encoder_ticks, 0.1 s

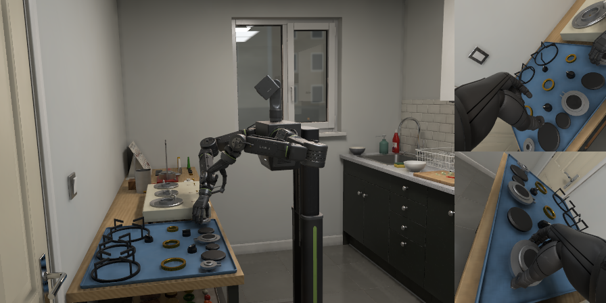R joints 79 10 -114 92 48 -34 47, 452 115 33, 0 1 -100, 50 86 1, 71, tips 13 -3 105, 18 79 105, 3 82 105, -11 79 102, -23 76 91. L joints 118 100 -108 121 85 -64 9, 421 401 260, -1 0 -100, -97 25 1, 26, tips 13 -13 104, 12 -66 105, 5 -37 63, -8 -34 56, -18 -33 50. Torso joints 827. Base. Camera 612 1912 609, -15 -98 -14, -99 16 -3
2949,2163,753,3095,2589,1657,2587,71,13,-3,105,18,79,105,3,82,105,-11,79,102,-23,76,91,3387,3184,815,3429,3020,1325,2147,26,13,-13,104,12,-66,105,5,-37,63,-8,-34,56,-18,-33,50,827,0,0,2048

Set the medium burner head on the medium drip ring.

3025,2202,773,3179,2628,1601,2623,56,12,20,106,18,67,106,4,74,105,-10,75,102,-23,77,92,3387,3184,815,3431,3019,1324,2148,26,13,-13,104,13,-65,105,5,-37,63,-8,-34,55,-17,-33,50,827,0,0,2048
